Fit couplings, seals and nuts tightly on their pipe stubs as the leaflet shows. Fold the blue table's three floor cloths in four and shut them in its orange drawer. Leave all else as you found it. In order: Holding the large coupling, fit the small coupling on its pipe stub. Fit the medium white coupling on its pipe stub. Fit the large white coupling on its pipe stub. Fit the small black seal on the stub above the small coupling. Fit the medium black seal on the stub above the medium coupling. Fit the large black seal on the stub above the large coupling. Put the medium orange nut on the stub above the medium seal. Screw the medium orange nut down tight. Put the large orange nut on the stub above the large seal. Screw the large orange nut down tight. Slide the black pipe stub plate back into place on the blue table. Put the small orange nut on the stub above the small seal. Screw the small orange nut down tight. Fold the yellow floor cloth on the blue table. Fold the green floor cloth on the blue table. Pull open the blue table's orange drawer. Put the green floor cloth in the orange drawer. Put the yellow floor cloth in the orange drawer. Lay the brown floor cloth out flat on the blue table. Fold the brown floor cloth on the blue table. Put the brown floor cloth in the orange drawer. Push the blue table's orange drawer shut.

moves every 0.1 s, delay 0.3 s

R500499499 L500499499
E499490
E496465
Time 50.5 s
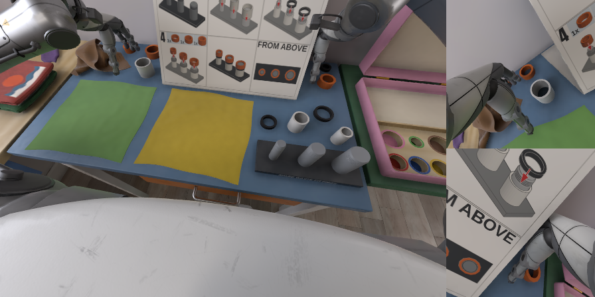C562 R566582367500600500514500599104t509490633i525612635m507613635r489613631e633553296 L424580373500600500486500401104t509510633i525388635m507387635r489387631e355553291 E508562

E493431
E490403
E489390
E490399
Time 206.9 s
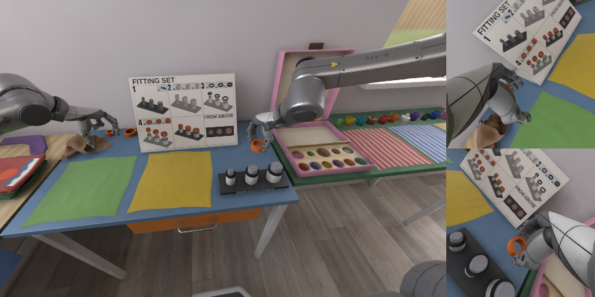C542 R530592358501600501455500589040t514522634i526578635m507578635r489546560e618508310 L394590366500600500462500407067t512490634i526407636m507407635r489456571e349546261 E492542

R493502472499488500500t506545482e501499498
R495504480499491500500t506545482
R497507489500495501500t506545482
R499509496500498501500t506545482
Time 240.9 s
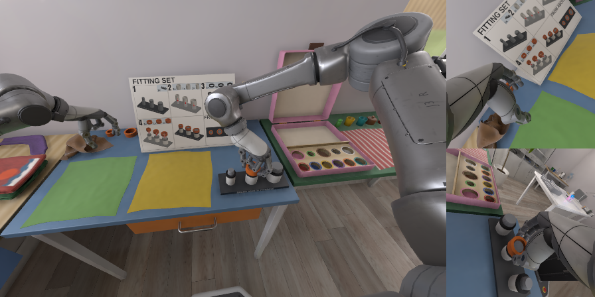C542 R524600340500600500585500447040t514522634i527579636m507578635r489547560e575517336 L395590366500600500462500407067t512490634i526407636m507407635r489456571e350546261 E492542

Rm500500499
Rt500499500i500500499m501500500
Rt500497500i500502500m500502500
Rt499495500i499504500m500504500r500499503
Rt500498500m500505500r500497506
Rt500501500i499501500m500502500r500497507
R501500499500496500500i500498500m500499500r500498507
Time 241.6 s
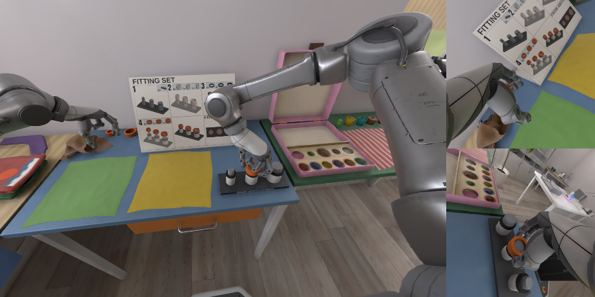C542 R524600340500600500585500447046t513519634i527582635m506581635r489547560e575517336 L395590366500600500462500407067t512490634i526407636m507407635r489456571e350545261 E492542

R501499499500479500500i500498500m500498500
R501499499500461500500t500501500r500500503
R501499498500451500500e492487497
R501499498500449500500
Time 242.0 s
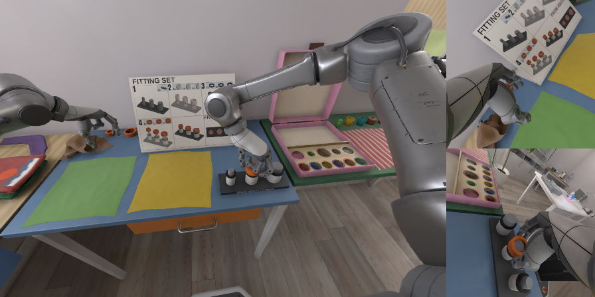C542 R524601340500600500586500449050t513518634i526584636m506585635r489543568e575517336 L395590366500600500462500407067t512490634i526407636m507407635r489456571e350545261 E492542

R502498499500448500500
R502499499500449500500e510485492
R502499499501449500500
R501498499501449500500
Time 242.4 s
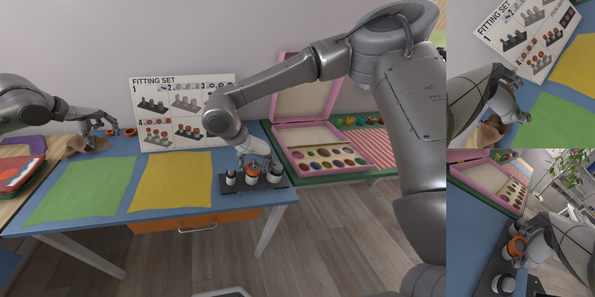C542 R524601340500600500600500509048t513519634i526583636m506583635r489543571e573512335 L395590366500600500462500407067t512490634i526407636m507407635r489456571e350545261 E492542

R501498499501449500500
R502499500500449500500e541492481
R502499499500449501500
R502499499500449501500
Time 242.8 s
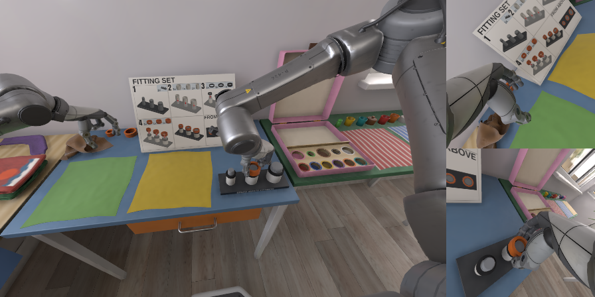C542 R524601341500600499567500574048t513519634i526583636m506583635r489543571e580507331 L395590366500600500462500407067t512490634i526407636m507407635r489456571e350546261 E492542

R502498499500449501500e554502470
R502499500500450501500
R502499500500453501500
R502500499500458502500e526498476
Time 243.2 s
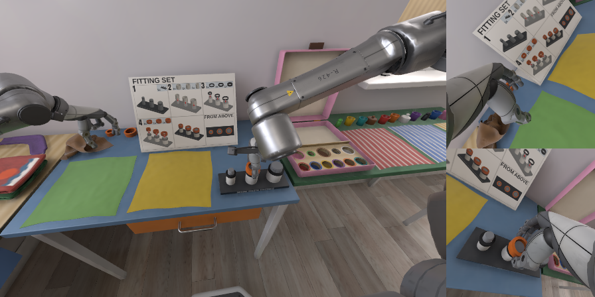C542 R524600341501600499499501600048t513519634i526583636m506583635r489543571e598505322 L395590366500600500462500407067t512490634i526407636m507407635r489456571e350545261 E492542

R501498500500468502500
R500497501500483502500
hold
R501500500
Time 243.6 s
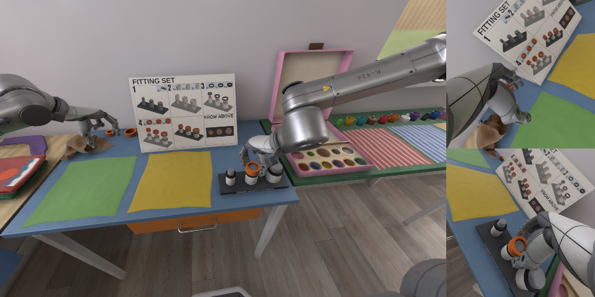C542 R524601340502600500436501577048t513519634i526583636m506583635r489543571e613505311 L394590366500600500462500407067t512490634i526407636m507407635r489456571e349546261 E492542

Rt500502500i500496500m500498500
Rt501506500i500493500m500494500
Rt501509500i500490500m500491500
Rt500499500i499500500m500490500
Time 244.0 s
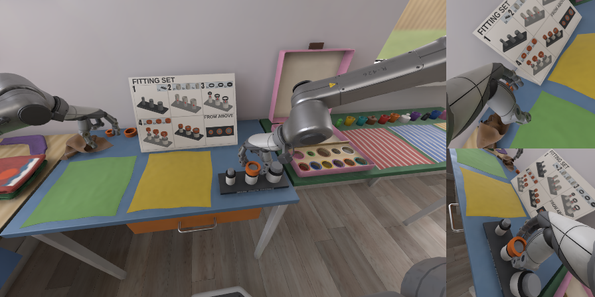C542 R524600341501600500425500567048t513519634i526583636m506583635r489543571e615504309 L394590366500600500462500407067t512490634i526407636m507407635r489456571e349545261 E492542

Rt501515497i498492498m500495498r500500499
Rt503533491i498484496m500488495r500500497
Rt505547482i498476493m500481492
Rt505545482r500500497
Rt505546482i497474492m499479492r500500497
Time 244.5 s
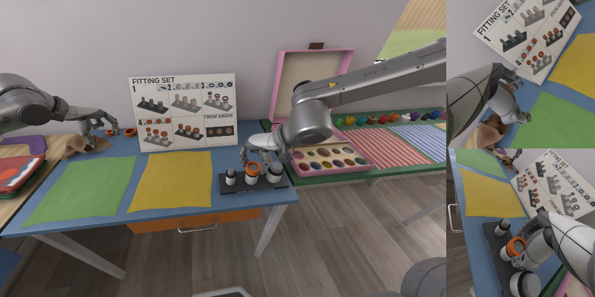C542 R524600341500600500426500567042t514520634i525579636m506578636r489543571e616504309 L395590366500600500462500407067t512490634i526407636m507407635r489456571e350545261 E492542

Rt505546482m499478492r500500497
Rt505546482r500500497
Rt505546481r500501497
R500500498500508500500t505546481r500501497
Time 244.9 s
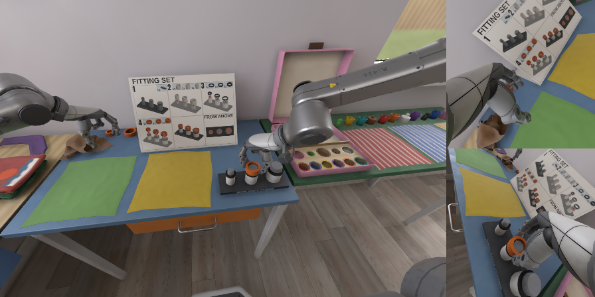C542 R525600341500600500426500567040t514522634i527579636m507578635r489543567e616504309 L394590366500600500462500407067t512490634i526407636m507407635r489456571e349545261 E492542

R500501497500524500500t505546481e494509512
R500501498500538500500t505546481r500501498
R499501498500546500500t505545481
R499501498501548500500t505545481r500502499e456499532
